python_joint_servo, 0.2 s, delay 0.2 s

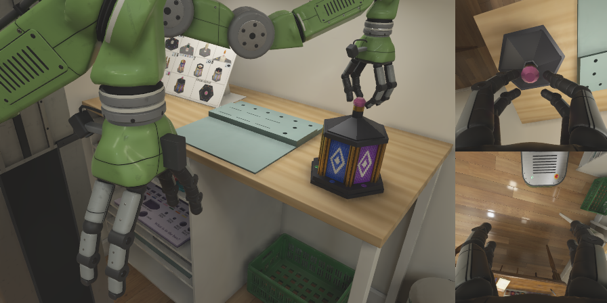R joints -11 -51 88 81 105 165 27, 362 -140 225, 0 0 -100, 0 100 0, 126, tips 18 -74 147, 18 74 147, -18 74 147, -18 -74 147. L joints 35 23 39 53 117 151 52, 511 502 221, 0 1 -100, -87 50 0, 37, tips 18 27 147, 18 -27 146, -18 -26 146, -18 26 146. Torso joints 847. Base. Camera 586 -384 501, -40 79 -46, 89 45 1
right.servo_j([-0.200, -0.886, 1.536, 1.414, 1.835, 2.872, 0.465])
right.gripper.move(0.126)
right.move_thumb(0.018, -0.074, 0.147)
right.move_index(0.018, 0.074, 0.147)
right.move_middle(-0.018, 0.074, 0.147)
right.move_ring(-0.018, -0.074, 0.147)
left.servo_j([0.613, 0.403, 0.674, 0.922, 2.038, 2.642, 0.907])
left.gripper.move(0.037)
left.move_thumb(0.018, 0.027, 0.147)
left.move_index(0.018, -0.027, 0.146)
left.move_middle(-0.018, -0.026, 0.146)
left.move_ring(-0.018, 0.026, 0.146)
torso.move(0.847)
base.move(0.000, 0.000, 0.000)

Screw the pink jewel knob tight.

right.servo_j([-0.200, -0.884, 1.532, 1.415, 1.836, 2.871, 0.465])
left.servo_j([0.629, 0.332, 0.757, 0.914, 2.010, 2.673, 1.773])
